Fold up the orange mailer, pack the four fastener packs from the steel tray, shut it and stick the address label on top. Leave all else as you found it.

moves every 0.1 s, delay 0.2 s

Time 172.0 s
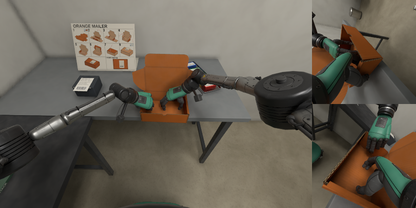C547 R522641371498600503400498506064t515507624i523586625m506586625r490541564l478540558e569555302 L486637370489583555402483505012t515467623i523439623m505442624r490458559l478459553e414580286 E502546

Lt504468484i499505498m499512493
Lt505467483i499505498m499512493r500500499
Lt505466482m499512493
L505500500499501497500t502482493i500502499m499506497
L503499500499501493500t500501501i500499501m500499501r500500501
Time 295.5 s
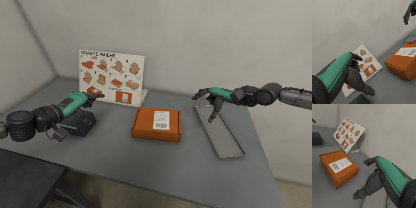C542 R550600353461592506466479592096t515488623i523606624m506607626r490540566l479539560e624539262 L442596349527582551462558428072t515512623i515395624m506456574r490460566l479461559e373542243 E498540

hold
hold
hold
hold
hold
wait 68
done
